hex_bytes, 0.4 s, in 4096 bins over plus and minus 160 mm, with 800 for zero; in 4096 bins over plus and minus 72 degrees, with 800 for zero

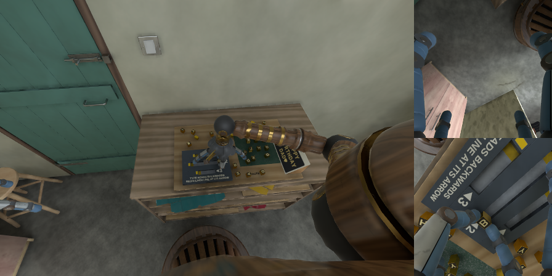R 68 796 416, 0 100 0, -10 0 100, 21, tips 0 -20 180, 130 0 170, 0 21 180, -130 0 170. L -624 547 92, 0 100 0, 96 0 28, 195, tips 0 110 179, 110 0 179, 0 -110 179, -110 0 179. Base. Head -16 55. Camera 847, 0 82 57, 100 0 0

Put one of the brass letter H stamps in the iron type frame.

75576C6DB7FF7FF79CDA08007BE7F88758007B280182280078B8007B3800800800800800800000800800800800800800800800800800800800800800800800800
